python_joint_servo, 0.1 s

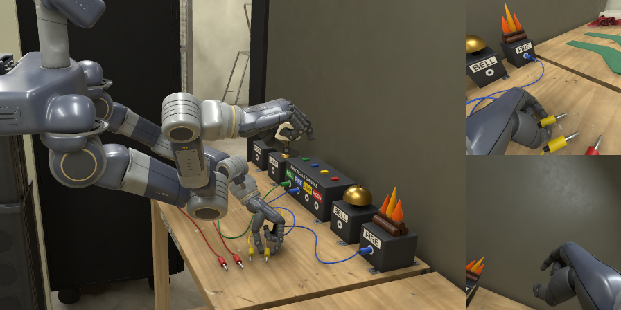R joints -8 68 43 123 5 -106 -39, 502 -321 387, 72 0 -69, 69 0 72, 15, tips 15 26 124, 15 68 125, 6 44 74, -10 40 66, -21 39 60. L joints 24 58 -87 82 54 -44 51, 521 -72 14, -18 -46 -87, -95 32 3, 5, tips 16 -33 123, 16 -62 124, 6 -44 73, -10 -40 65, -21 -39 58. Torso joints 576. Base. Camera 186 -1174 676, 20 92 -33, 98 -21 2
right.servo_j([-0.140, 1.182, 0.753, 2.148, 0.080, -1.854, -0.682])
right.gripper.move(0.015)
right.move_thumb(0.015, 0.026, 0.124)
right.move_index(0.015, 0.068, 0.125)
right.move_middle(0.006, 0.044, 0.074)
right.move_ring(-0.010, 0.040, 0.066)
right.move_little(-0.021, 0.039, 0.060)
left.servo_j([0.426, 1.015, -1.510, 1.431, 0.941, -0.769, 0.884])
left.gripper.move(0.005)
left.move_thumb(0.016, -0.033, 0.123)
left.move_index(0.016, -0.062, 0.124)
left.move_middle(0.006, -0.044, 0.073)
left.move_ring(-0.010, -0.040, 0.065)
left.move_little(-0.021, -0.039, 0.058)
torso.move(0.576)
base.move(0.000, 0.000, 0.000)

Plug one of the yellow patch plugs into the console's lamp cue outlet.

right.servo_j([-0.140, 1.184, 0.752, 2.149, 0.080, -1.856, -0.682])
right.gripper.move(0.014)
right.move_middle(0.006, 0.043, 0.074)
left.servo_j([0.427, 1.014, -1.511, 1.432, 0.943, -0.772, 0.884])
left.gripper.move(0.000)
left.move_thumb(0.016, -0.039, 0.122)
left.move_index(0.017, -0.054, 0.122)
left.move_middle(0.006, -0.044, 0.070)
left.move_ring(-0.010, -0.040, 0.062)
left.move_little(-0.020, -0.039, 0.056)
